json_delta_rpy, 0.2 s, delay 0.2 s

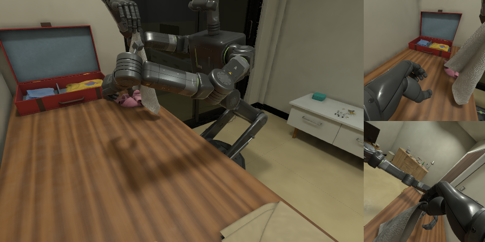R 496 30 389, -8 41 -91, -18 89 41, 0, tips 17 40 125, 22 54 126, 3 48 126, -13 47 121, -28 49 109. L 618 158 191, -44 -47 -77, -66 75 -8, 36, tips 15 -21 124, 21 -72 125, 4 -72 125, -12 -73 122, -27 -75 109. Base. Camera 810 853 471, -47 -73 -51, -84 54 0

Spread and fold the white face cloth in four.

{"right": {"position": {"x": -9.9, "y": 1.4, "z": -0.4}, "rotation": {"roll": -0.2, "pitch": 0.1, "yaw": 6.3}}, "left": {"position": {"x": 0.9, "y": -18.5, "z": -1.7}, "rotation": {"roll": -0.6, "pitch": 1.9, "yaw": -0.2}}}
